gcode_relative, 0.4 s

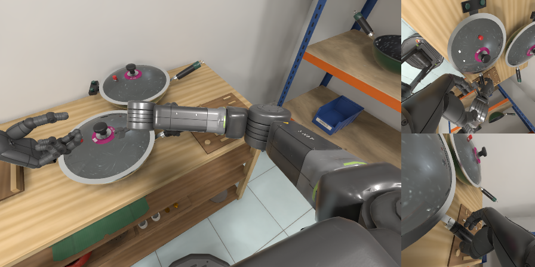R 526 -122 111, -9 -47 -88, 98 -19 1, 34, tips 15 22 124, 24 71 125, 7 72 125, -10 43 62, -21 40 57. L 445 133 307, 25 -97 0, 0 0 100, 44, tips 15 -18 124, 24 -76 125, 7 -76 125, -10 -40 66, -22 -39 60. Base. Head -22 50. Camera 64 -27 634, 60 -24 -77, -38 -93 0

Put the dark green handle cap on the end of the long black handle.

T1 G91 G1 X0.8 Y3.2 Z5.9 A0.0 B0.0 C0.0 S41.4
T1 M100 (thumb) -0.1 -4.4 0.3
T1 M100 (index) 0.0 5.4 -0.1
T1 M100 (middle) 0.0 4.9 0.0
T1 M100 (ring) 0.1 -1.6 3.0
T1 M100 (little) 0.2 0.3 1.2
T2 G91 G1 X-1.3 Y-1.4 Z-0.2 A0.6 B-0.8 C-1.0 S45.2
T2 M100 (middle) 0.0 -1.1 0.0
